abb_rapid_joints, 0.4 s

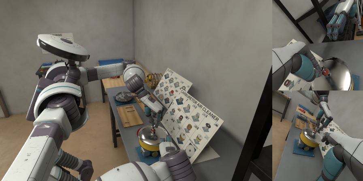R joints 127 110 -96 117 -47 65 116, 448 -492 181, 11 23 -97, 45 86 25, 119, tips 21 -39 134, 30 155 135, 6 155 137. L joints 118 14 -83 122 56 -74 63, 517 -254 210, 6 -8 -100, -65 75 -10, 0, tips 21 -50 153, 25 -68 155, 9 -55 78. Torso joints 420. Base. Camera 166 -925 774, 31 85 -43, 94 -35 -1
T_ROB_R: MoveAbsJ [126.7,109.9,-96.2,117.4,-46.7,65.1,115.9], vmax, fine, tool0;
T_ROB_R: g_MoveTo 119.0;
T_ROB_R: Set_thumb [21.3,-39.2,134.0];
T_ROB_R: Set_index [29.7,155.1,135.0];
T_ROB_R: Set_middle [5.8,155.2,136.5];
T_ROB_L: MoveAbsJ [118.2,13.8,-83.2,122.1,56.1,-74.5,62.9], vmax, fine, tool0;
T_ROB_L: g_MoveTo 0.0;
T_ROB_L: Set_thumb [21.5,-50.5,152.8];
T_ROB_L: Set_index [24.5,-68.2,155.0];
T_ROB_L: Set_middle [8.6,-55.5,78.5];
Set_torso [420.1];
Set_base [0.0,0.0,0.0];

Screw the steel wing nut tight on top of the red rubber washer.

T_ROB_R: MoveAbsJ [126.7,109.9,-96.2,117.3,-46.6,65.1,115.9], vmax, fine, tool0;
T_ROB_R: Set_thumb [21.6,-39.6,133.5];
T_ROB_R: Set_index [30.3,154.7,135.5];
T_ROB_R: Set_middle [5.9,155.2,136.5];
T_ROB_L: MoveAbsJ [118.1,13.7,-83.4,122.1,55.9,-74.4,62.9], vmax, fine, tool0;
T_ROB_L: Set_thumb [24.7,-63.6,148.4];
T_ROB_L: Set_index [27.4,-54.8,149.7];
T_ROB_L: Set_middle [8.6,-55.5,78.3];
Set_base [-0.1,0.0,0.0];
